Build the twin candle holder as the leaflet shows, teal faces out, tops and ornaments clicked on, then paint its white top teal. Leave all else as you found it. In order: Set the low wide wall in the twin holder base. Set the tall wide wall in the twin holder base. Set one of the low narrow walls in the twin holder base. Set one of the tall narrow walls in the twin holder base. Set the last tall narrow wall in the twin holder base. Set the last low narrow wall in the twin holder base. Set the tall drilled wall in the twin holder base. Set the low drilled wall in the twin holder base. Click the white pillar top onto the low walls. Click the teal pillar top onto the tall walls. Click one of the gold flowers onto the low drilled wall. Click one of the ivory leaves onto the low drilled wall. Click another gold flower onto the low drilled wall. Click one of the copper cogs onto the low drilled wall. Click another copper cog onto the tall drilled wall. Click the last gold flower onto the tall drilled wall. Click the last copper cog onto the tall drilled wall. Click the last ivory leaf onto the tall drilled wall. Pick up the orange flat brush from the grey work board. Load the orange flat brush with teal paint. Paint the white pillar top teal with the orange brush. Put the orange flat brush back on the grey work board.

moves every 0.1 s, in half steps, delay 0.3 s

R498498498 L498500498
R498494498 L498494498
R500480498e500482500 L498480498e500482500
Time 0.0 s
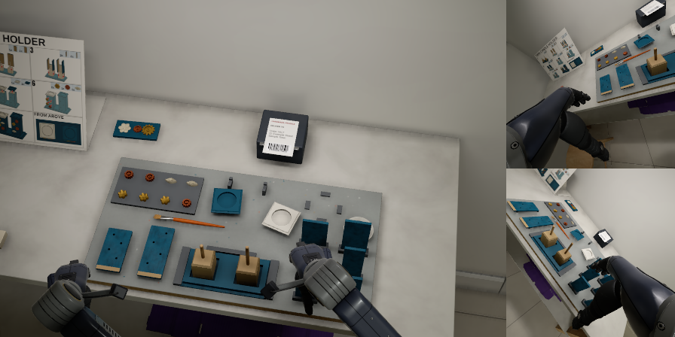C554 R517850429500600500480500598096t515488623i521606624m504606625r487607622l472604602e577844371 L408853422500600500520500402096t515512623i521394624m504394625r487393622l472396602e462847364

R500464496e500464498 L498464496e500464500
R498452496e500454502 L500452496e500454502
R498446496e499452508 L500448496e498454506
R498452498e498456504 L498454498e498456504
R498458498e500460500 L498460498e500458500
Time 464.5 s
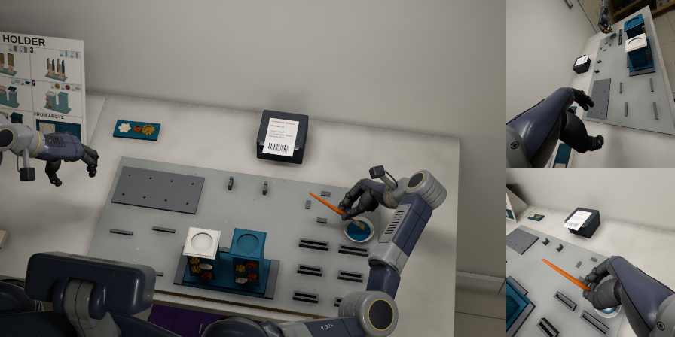C554 R546883492436572473492529595003t515537624i524555626m506555625r490542557l480538553e549851412 L392851497500600501409500458060t514491624i524416625m506416625r490460566l479461560e327849445

R492510500
R490506500
R488502500
R488500500
R486500499
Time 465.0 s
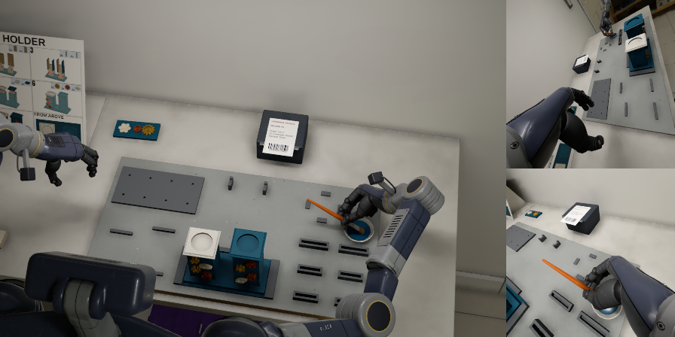C554 R545889492436572473492529595003t515537624i524555626m506555625r490542557l480538553e548854412 L392851497500600501409500458060t514491624i524416625m506416625r490460566l479461560e327849445

R486500499
hold
hold
hold
R498482498
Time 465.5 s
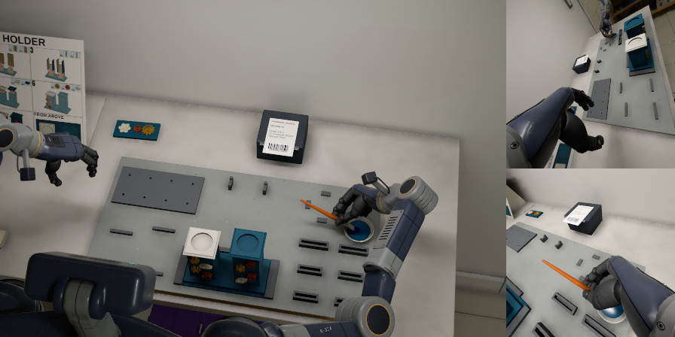C554 R542889492436572473492529595003t516537624i524555626m506554624r490542557l480538553e547856411 L392851497500600501409500458060t514491624i524416625m506416625r490460566l479461560e327849445

R498464498
R487456498
R473454497e507486495
R450448495
R430442495
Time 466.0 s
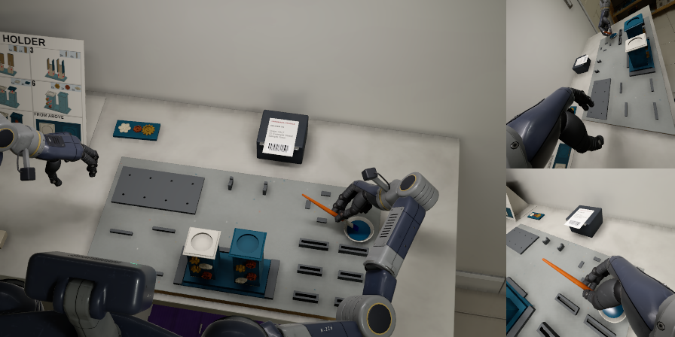C554 R542885492436572473492529595003t515537624i524555626m506555625r490542557l480538553e548854411 L392851497500600501409500458060t514491624i524416625m506416625r490460566l479461560e327849445

R417444491
R412448488e503502493
R412452486500500500500
R412454484
R409456481500498500500
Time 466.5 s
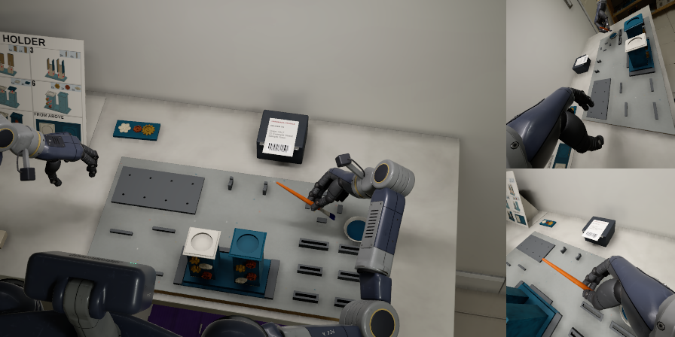C554 R525870491437572473493529595003t515537624i524555626m506555625r490542557l480538553e549854408 L391852497500600501409500458060t514491624i524416625m506416625r490460566l479461560e327849445

R409458481e498490513
R408460479
R408462477500500500500
R406466475
R407470471
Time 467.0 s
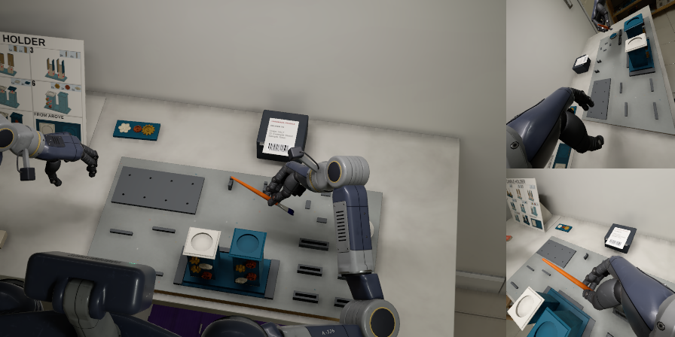C554 R500859486437573473492529595003t515537624i524555626m506555625r490542557l480538553e549853408 L391852497500600501409500458060t514491624i524416625m506416625r490460566l479461560e327849445

R407474469500500500500e491484526
R406480465e491480526
R409488458
R414498455500500500500
R426514453
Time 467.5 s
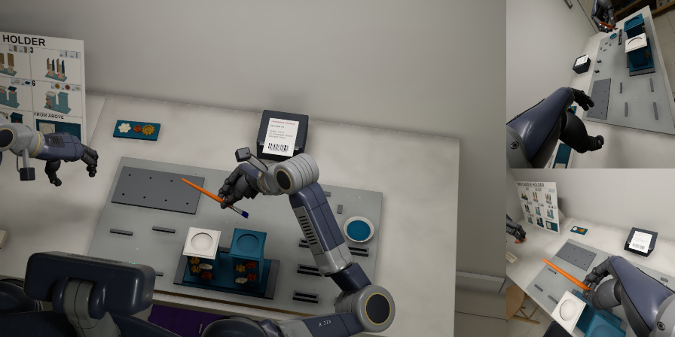C554 R474851479438574473493529595003t515537624i524555626m506555625r490542557l480538553e547850414 L391851497500600501409500458060t514491624i524416625m506416625r490460566l479461560e327849445

R442526450
R464528458e497512496
R480522469
R493512483
hold
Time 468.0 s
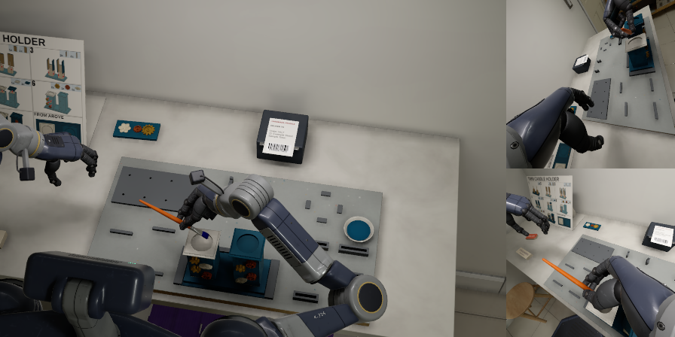C554 R454854466438574473493529595003t515537624i524555626m506555625r490542557l480538553e544850419 L391852497500600501409500458060t514491624i524416625m506416625r490460566l479461560e327849445

hold
hold
R502500498500500498500
hold
R502508500500498500500
R502516500
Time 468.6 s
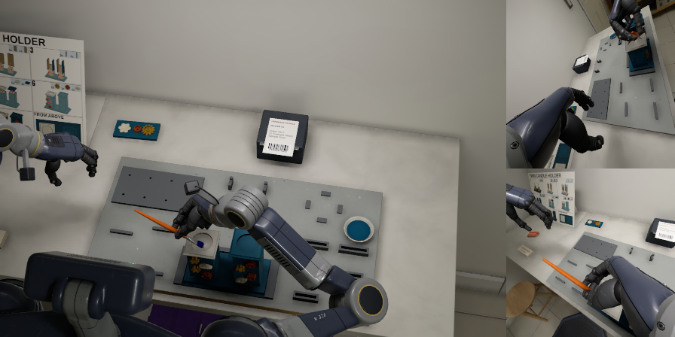C554 R452856464438574473493529595003t515537624i524555626m506555625r490542557l480538553e545852418 L391852497500600501409500458060t514491624i524416625m506416625r490460566l479461560e327849445

R502518500500498502500
R500516500
R501510506
R502506512
R503502518
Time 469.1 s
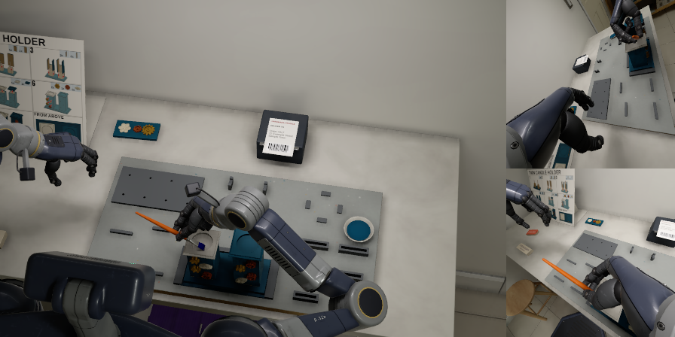C554 R453859464439574472491529595003t515537624i524555626m506555625r490542557l480538553e544854417 L391852497500600501409500458060t514491624i524416625m506416625r490460566l479461560e327849445

R504500520
R502500520
R499500516502500500500
R498498500
R497498482
